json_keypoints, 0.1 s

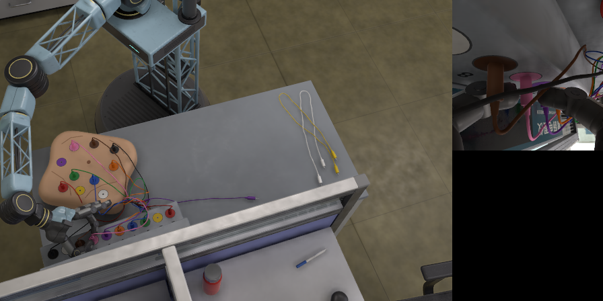R 749 553 117, -42 59 -69, -86 -51 8, 17, tips 0 -21 158, 30 122 159, 0 20 160, -30 120 161. Base. Camera 953 1186 1811, -39 -28 -88, -67 74 6
{"arm": {"points": [799.0, 482.8, 199.7, 764.9, 562.8, 115.0, 733.2, 544.0, 118.1], "thumb": [0.0, -20.7, 157.8], "index": [30.3, 122.2, 159.0], "middle": [0.0, 19.6, 160.1], "ring": [-30.3, 120.3, 161.0]}, "base": [0.0, 0.0, 0.000]}

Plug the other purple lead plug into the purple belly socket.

{"arm": {"points": [799.4, 482.4, 200.4, 765.1, 562.5, 115.8, 733.4, 543.7, 119.0], "thumb": [0.0, -21.6, 157.6], "index": [30.3, 124.4, 157.1], "middle": [0.0, 18.9, 159.6], "ring": [-30.3, 125.2, 157.0]}, "base": [0.0, 0.0, -0.001]}
